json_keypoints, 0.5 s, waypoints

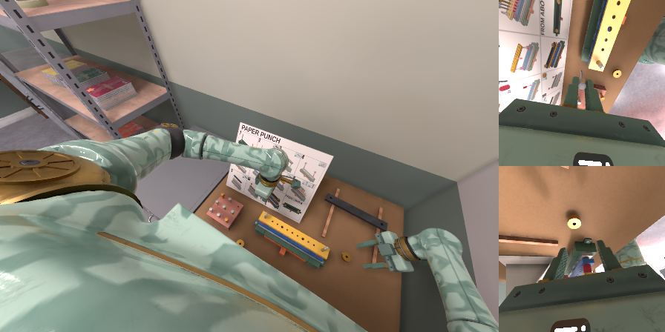R 399 -251 111, -25 43 -87, -87 -50 0, 55. L 368 145 215, 0 0 -100, -100 -1 0, 13. Base. Camera 77 40 789, 53 33 -78, 53 -85 0
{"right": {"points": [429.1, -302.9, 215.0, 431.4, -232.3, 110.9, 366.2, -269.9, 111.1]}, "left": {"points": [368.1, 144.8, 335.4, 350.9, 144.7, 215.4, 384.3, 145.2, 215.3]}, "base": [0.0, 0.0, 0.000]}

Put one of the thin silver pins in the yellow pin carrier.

{"right": {"points": [428.9, -303.0, 215.0, 431.2, -232.4, 111.0, 366.0, -270.0, 111.2]}, "left": {"points": [337.9, -42.6, 340.6, 323.9, -42.9, 220.7, 351.5, -42.5, 220.6]}}
